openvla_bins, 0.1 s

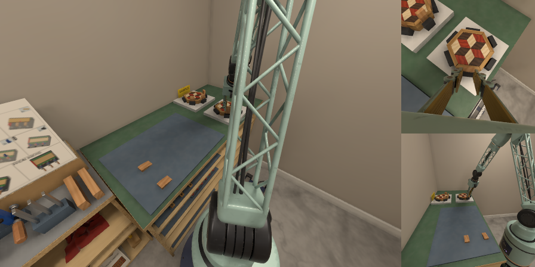R 201 -184 948, 6 43 90, 99 10 -11, 35. Base. Head -52 41. Camera 600, 0 -75 -66

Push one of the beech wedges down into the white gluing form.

128 130 131 128 128 128 39 128 128 128 128 128
